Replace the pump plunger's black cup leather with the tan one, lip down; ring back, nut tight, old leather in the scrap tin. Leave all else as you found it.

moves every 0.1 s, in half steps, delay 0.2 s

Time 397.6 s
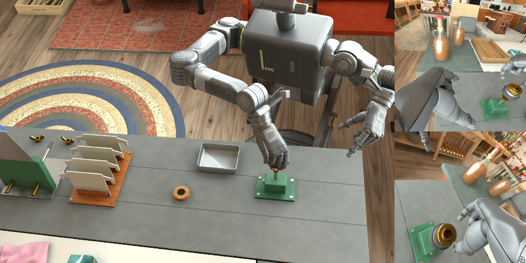C547 R534782465500600501543501410030t508514624i518573626m506545563r490543556l478542551e468744542 L585771477433574500499499600067t515509624i515399625m506456575r490460566l479461560e665796520

R540496533500520500500t509496501i498505500m500498507r500498506l500498505
R518498549500522500500t510493501i498503500m500499507r500499504l500499504
R491498556500522500500t508489501i498501500m500500506r500499503
R465498545498522501500t503489501r500500502l501500502
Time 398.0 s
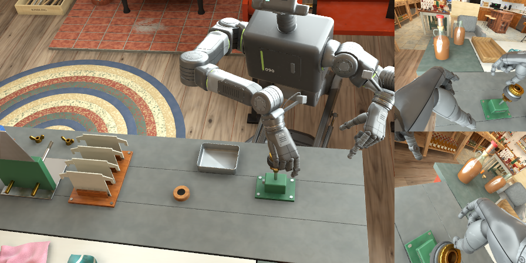C547 R542781468500600501531501405026t517520624i517579626m506543570r490541561l478540555e473740541 L585771477433574500499500600067t515509624i515399625m506456575r490460566l479461560e665796520

R449498528498520501500t499490501
R446500505500520500500t497495500m500500501r500500502l500500502
R450498484500520500500t495499500r500500502l500500502
R462496466500520500500t494503500r500500502
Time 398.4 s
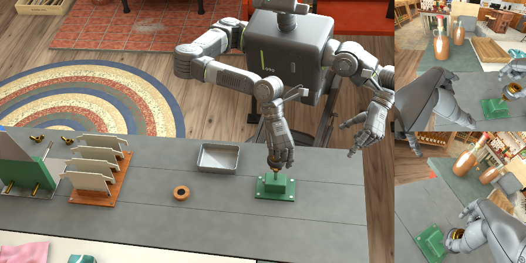C547 R535781474500600500519500402039t522508625i515580626m506543573r490541563l479540557e466738546 L585771477433574499499500600067t515509624i515399625m506456575r490460566l479461560e665795520

R476496454501520502500t493507500r500500502
R503496451500520500500t495513500l500500501
R528496458500520500500t501515500r500499501
R547496482498520501500t506515500l501499501
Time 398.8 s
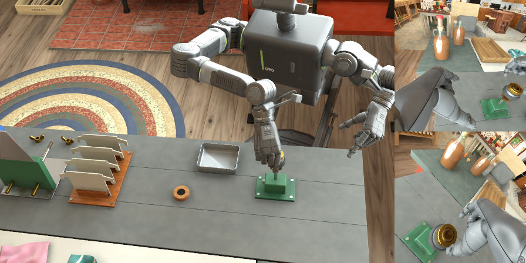C547 R528781467500600501506501400045t511502624i515580626m506543574r490541565l478540559e469738544 L585771477433574499499500600067t515509624i515399625m506456575r490460566l479461560e665796520

R552496510498520501500t510510500
R540496537498520501500t510502501
R516498554500522500500t509495502
R488498555500522500500t505491502
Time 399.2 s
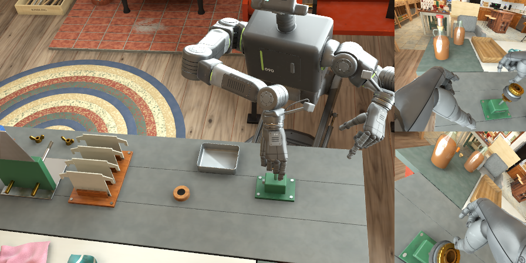C547 R537780465500600500491500400022t514525623i515580626m506543574r490540566l479539560e477735541 L585771477433574500499499600067t515509624i515399625m506456575r490460566l479461560e665796520

R466500547500520500500t501488501
R451500527500520500500t496488501
R442498507500520500500t493491500
R445498482501520502500t492497500
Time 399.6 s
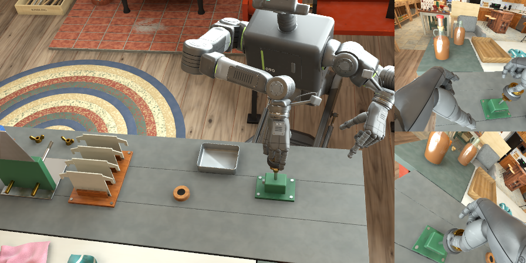C547 R535780473501600500480500402031t526515624i515580626m506543574r490540566l479539560e473732544 L585771477433574499499500600067t515509624i515399625m506456575r490460566l479461560e665795520

R455498465501520502500t491504500
R480498452500520500500t492512500
R506498448498520501500t498515500e550520470
R533496464498520501500t504516500e560520468
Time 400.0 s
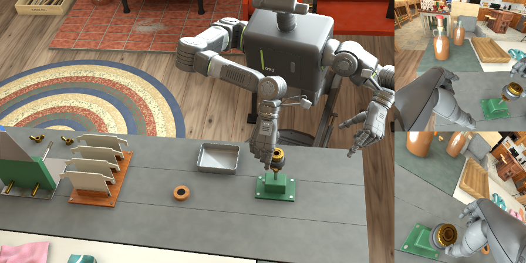C547 R525780469500600501465501406045t509502623i515580626m506543574r490540566l479539560e473733544 L585771477433574499499500600067t515509624i515399625m506456575r490460566l479461560e665796520

R553498491500520500500t509512501
R552498521500520500500
R537498545498520501500t509497501
R511500556498520501500t507491501
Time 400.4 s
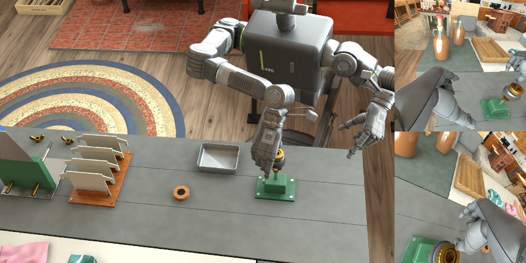C547 R530780464500600501455501411023t509524623i515580626m506543574r490540566l479539560e483735540 L585771477433574500499499600067t515509624i515399625m506456575r490460566l479461560e665796520

R487500557500520500500t502485502
R463498546500520500500t496484502
R448498531501520502500t493487501
R441498505501520502500t492495500
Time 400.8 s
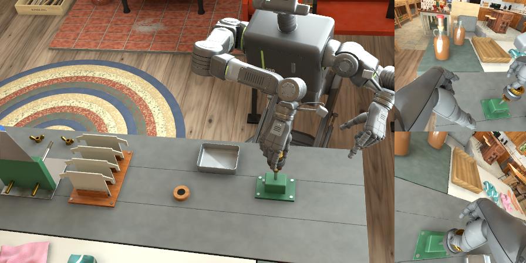C547 R533780473501600500443500418030t526517624i515580626m506543574r490540566l479539560e481732542 L586771477433574499499500600067t515509624i515399625m506456575r490460566l479461560e665795520

R445498484500520500500t491503500
R463498464500522500500t491510500
R483498451500522500500t497514500
R516500456500520500500t504515500
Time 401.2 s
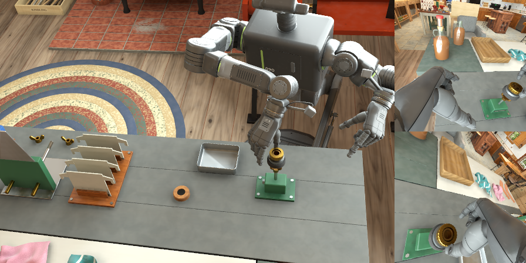C547 R523780474500600500433500426047t512500624i515580626m506543574r490540566l479539560e478732542 L585771477433574499499500600067t515509624i515399625m506456575r490460566l479461560e665796520

R542498471500520500500t509512501
R554500499498520501500t513505501
R552500526498520501500t510497502
R540498553498520501500t509490502
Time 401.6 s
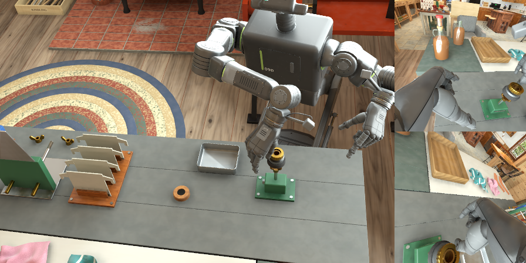C547 R527779466500600500422501437021t511526622i515580626m506543574r490540566l479539560e490734539 L585771477433574500499499600067t515509624i515399625m506456575r490460566l479461560e664796520

R530496570500520500500t503485502e510478509
R517494560501514502500t497484502
R503494533t494489501
Rt495497500
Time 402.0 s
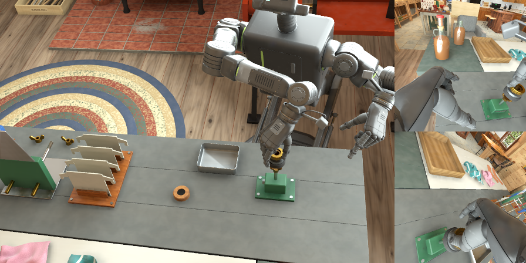C547 R533779476500600500415500447032t520515625i515580626m506543574r490540566l479539560e493730540 L585771477433574499499500600067t515509624i515399625m506456575r490460566l479461560e665795520

Rt496501500
R501498502t498503500
R493498505t499502500
R466500508
